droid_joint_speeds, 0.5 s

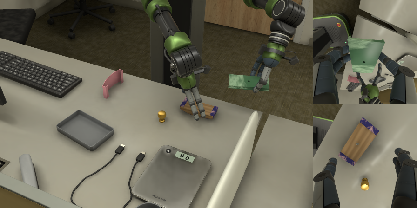R joints -23 35 36 15 -109 1, 515 33 66, -5 23 -97, 96 29 2, 126, tips 0 -75 145, 12 74 146, -12 74 147. L joints 14 1 100 29 -69 160, 518 239 154, -6 -27 -96, 98 -18 -1, 59, tips 0 38 145, 12 -39 146, -12 -39 146. Torso joints 725. Base. Camera 1580 -72 907, -78 -1 -62, -1 100 0

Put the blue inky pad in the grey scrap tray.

[0.11, -0.02, -0.07, 0.76, 0.32, 1.32, 0.00, 0.000, 0.000, 0.000, 0.000, 0.000, 0.000, 0.000, 0.000, 0.000, 0.00, 0.00, 0.00, 0.00, 0.00, 0.00, 0.65, 0.000, 0.000, 0.000, 0.000, 0.000, 0.000, 0.000, 0.000, 0.000, 0.000, 0.000, 0.000, 0.000]
